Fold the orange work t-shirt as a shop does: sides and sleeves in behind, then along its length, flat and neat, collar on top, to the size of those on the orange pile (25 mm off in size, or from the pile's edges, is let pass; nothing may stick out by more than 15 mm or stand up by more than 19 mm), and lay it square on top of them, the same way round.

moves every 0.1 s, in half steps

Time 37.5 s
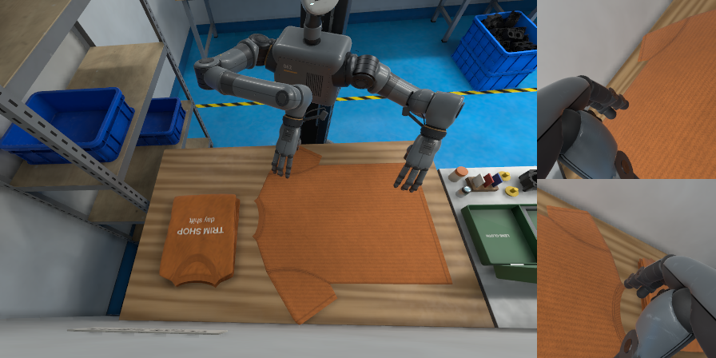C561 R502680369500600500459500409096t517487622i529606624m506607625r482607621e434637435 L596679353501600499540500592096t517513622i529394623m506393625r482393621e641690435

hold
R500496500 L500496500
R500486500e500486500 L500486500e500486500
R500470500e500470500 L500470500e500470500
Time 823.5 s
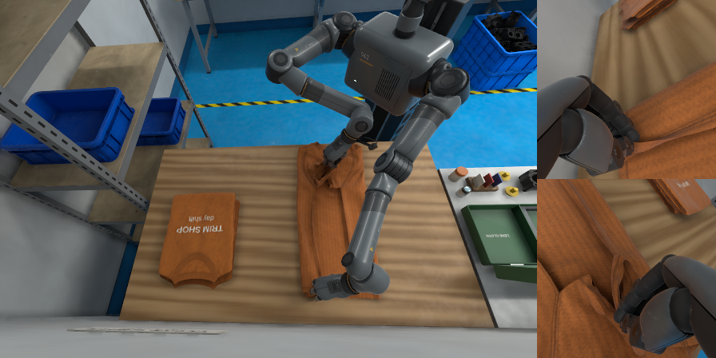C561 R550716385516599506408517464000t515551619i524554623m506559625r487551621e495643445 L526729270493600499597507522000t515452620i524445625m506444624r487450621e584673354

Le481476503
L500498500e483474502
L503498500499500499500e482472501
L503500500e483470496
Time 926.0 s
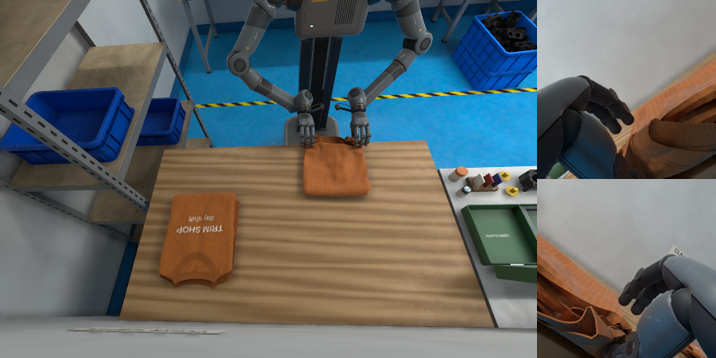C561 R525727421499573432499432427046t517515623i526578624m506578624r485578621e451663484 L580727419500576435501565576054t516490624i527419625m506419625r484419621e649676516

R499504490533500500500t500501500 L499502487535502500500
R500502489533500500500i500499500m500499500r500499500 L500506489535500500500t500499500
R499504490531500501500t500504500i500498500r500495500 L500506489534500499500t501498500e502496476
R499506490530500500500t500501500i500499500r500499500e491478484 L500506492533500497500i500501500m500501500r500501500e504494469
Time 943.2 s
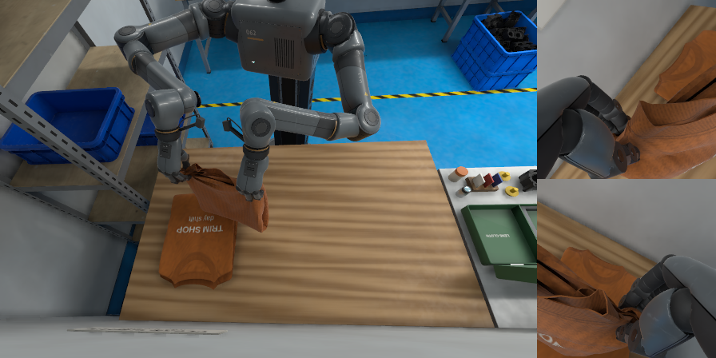C561 R420656346505599515472515405002t514540622i524557624m506560625r487551621e379610441 L474655330504599515529484594003t516462623i524442625m506442625r487447622e555644376

R474500516500494500500 L478498526500494500500
R472500517500492500500 L476498527500494500500
R470498517500492500500 L475498531499492499500
R468498518500494500500 L473498533497492500500
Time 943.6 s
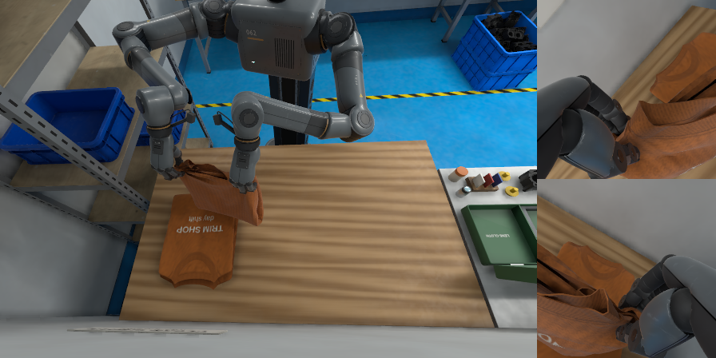C561 R414656350504599515477515404002t514540622i524557624m506560625r487551621e376610447 L468655337504599515523485596003t516462623i524442625m506442625r487447622e551645376

R468498518500494500500 L472500534499494501500e485490495
R469498520500492500500 L472500534500494500500e491478490
R468500521500492500500 L473498536500492500500e489472488
R466500523499492501500 L471498537500492500500e488474490
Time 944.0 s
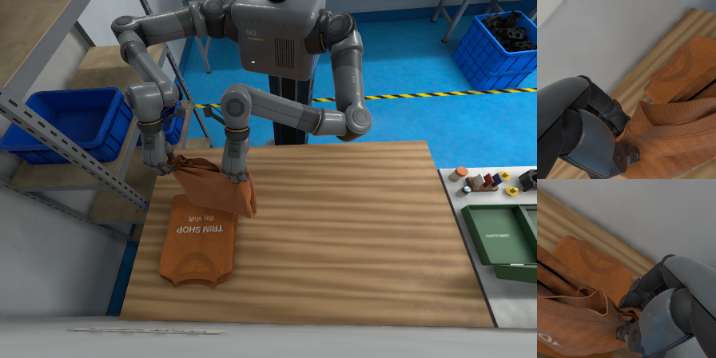C561 R407656354503599515482515403002t514540622i524557624m506560625r487551621e373609454 L462655344503599514518486597003t516462623i524442625m506442625r487447622e548641374

R466498523497492500500 L471500537500492500500e485472489
R468500524499492499500 L471500540500492500500e483472491
R469500526500492500500 L471498540497492500500e483470491
R469500526499492501500 L473500541497494500500e479470492
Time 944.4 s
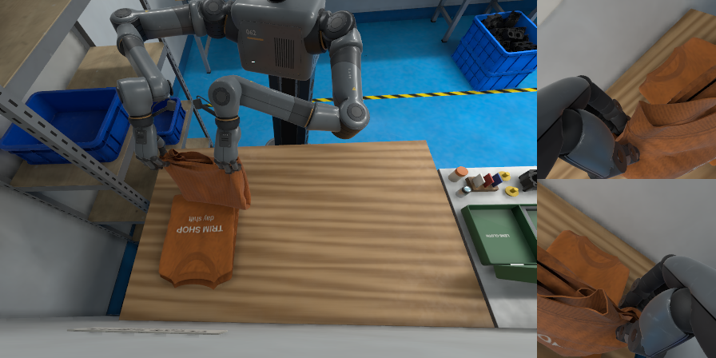C561 R400656359501599513488513402002t514540622i524557624m506560625r487551621e371607462 L455655353502599513512487598003t516462623i524442625m506442625r487447622e544635372

R471500527497492500500 L473500541499494501500e479468492
R469498528497492500500 L471500543499492501500e475468493
R469500528499492499500 L471500543499492499500e473470495
R472502526499494499500 L474502543499494499500e472468496
